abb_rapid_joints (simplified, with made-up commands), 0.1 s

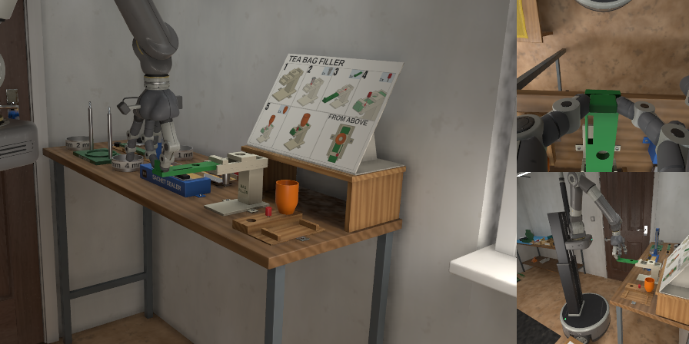R joints 63 21 38 130 -30 39 -85, 422 -194 161, 5 0 -100, 42 90 2, 25, tips 0 -25 175, 30 94 176, 0 23 178, -30 94 176. Torso joints 848. Base. Camera -706 -984 474, 88 41 -24, 43 -90 3
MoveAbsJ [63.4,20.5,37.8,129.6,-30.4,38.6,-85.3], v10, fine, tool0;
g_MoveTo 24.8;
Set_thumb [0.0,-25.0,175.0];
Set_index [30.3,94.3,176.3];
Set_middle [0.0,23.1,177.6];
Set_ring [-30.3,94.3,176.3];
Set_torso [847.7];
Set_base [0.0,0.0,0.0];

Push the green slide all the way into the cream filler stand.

MoveAbsJ [62.6,23.5,37.9,126.1,-33.7,39.4,-83.5], v150, fine, tool0;
g_MoveTo 9.9;
Set_thumb [0.0,2.6,163.2];
Set_index [30.3,94.2,176.3];
Set_middle [0.0,-20.1,154.7];
Set_ring [-30.3,94.2,176.3];
